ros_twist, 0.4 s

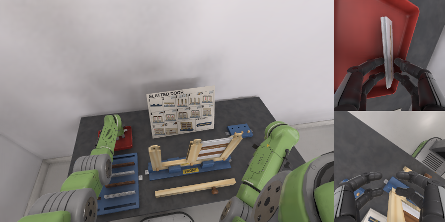R 300 -463 918, -5 -11 -99, -58 82 -6, 25, tips 18 -20 131, 18 20 131, -18 20 130, -18 -20 131. L 667 214 758, 36 10 -93, 90 23 37, 20, tips 18 18 147, 18 -18 146, -18 -18 147, -18 18 147. Base. Head -9 52. Camera 108 -12 1636, 61 -9 -78, -15 -99 0

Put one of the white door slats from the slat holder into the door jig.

right_twist: {linear: {x: -0.001, y: 0.000, z: 0.000}, angular: {x: 0.00, y: 0.00, z: 0.00}}
right_gripper: {position: 0.025}
right_thumb: {thumb_x: 0.000, thumb_y: 0.000, thumb_z: 0.000}
right_index: {index_x: 0.000, index_y: 0.000, index_z: 0.000}
right_middle: {middle_x: 0.000, middle_y: 0.000, middle_z: 0.000}
right_ring: {ring_x: 0.000, ring_y: 0.000, ring_z: 0.000}
left_twist: {linear: {x: -0.028, y: -0.007, z: 0.068}, angular: {x: 0.00, y: 0.00, z: 0.00}}
left_gripper: {position: 0.020}
left_thumb: {thumb_x: 0.000, thumb_y: 0.000, thumb_z: 0.000}
left_index: {index_x: 0.000, index_y: 0.000, index_z: 0.003}
left_middle: {middle_x: 0.000, middle_y: 0.000, middle_z: 0.000}
left_ring: {ring_x: 0.000, ring_y: 0.000, ring_z: 0.000}
cmd_vel: {linear: {x: 0.000, y: 0.000}, angular: {z: 0.000}}
head: {pan: 0.00, tilt: 0.00}
